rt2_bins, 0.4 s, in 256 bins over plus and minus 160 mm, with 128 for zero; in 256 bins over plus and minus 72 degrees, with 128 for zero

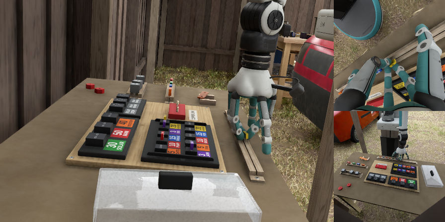R 391 195 889, 0 0 -100, 100 -4 0, 0, tips 0 -6 145, 89 -29 145, 4 10 147, -7 3 145, -89 -29 145. Base. Camera 592 1028 1153, -3 -96 -26, -100 0 8

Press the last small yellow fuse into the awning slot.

0 130 128 127 128 128 128 255 128 131 126 128 128 128 126 126 126 129 125 126 128 128 128 128 128 128
